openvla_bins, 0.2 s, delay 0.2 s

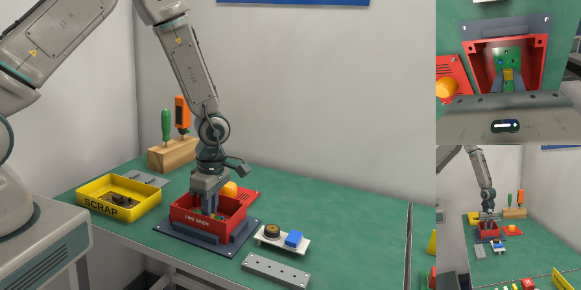R -21 169 841, -3 93 35, -48 30 -83, 19. Base. Camera 486, 4 -94 -35

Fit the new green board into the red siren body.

128 129 128 128 128 129 136 128 128 128
